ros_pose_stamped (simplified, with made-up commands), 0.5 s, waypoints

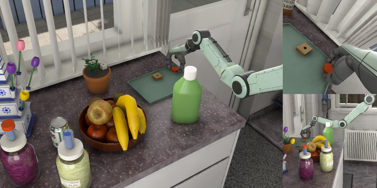R 822 24 28, 1 0 -100, 97 24 1, 46, tips 20 23 148, 31 89 150, 8 89 150, -13 48 80. Base. Camera -345 861 993, 68 -37 -63, -46 -89 2
pose: {position: {x: 0.8224, y: 0.0242, z: 0.0283}, orientation: {x: 0.618, y: 0.786, z: 0.003, w: 0.002}}
gripper: {position: 0.0462}
thumb: {thumb_x: 0.0196, thumb_y: 0.0235, thumb_z: 0.1483}
index: {index_x: 0.0311, index_y: 0.0888, index_z: 0.1502}
middle: {middle_x: 0.0083, middle_y: 0.0888, middle_z: 0.1497}
ring: {ring_x: -0.0133, ring_y: 0.0482, ring_z: 0.0798}
base: {forward: 0.0000, left: 0.0000, turn_left: 0.000}

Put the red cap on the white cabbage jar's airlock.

pose: {position: {x: 0.8223, y: 0.0245, z: 0.0285}, orientation: {x: 0.618, y: 0.786, z: 0.003, w: 0.003}}
gripper: {position: 0.0356}
thumb: {thumb_x: 0.0197, thumb_y: 0.0285, thumb_z: 0.1484}
index: {index_x: 0.0311, index_y: 0.0809, index_z: 0.1502}
middle: {middle_x: 0.0083, middle_y: 0.0823, middle_z: 0.1497}
ring: {ring_x: -0.0133, ring_y: 0.0482, ring_z: 0.0799}
base: {forward: -0.0001, left: 0.0000, turn_left: 0.000}
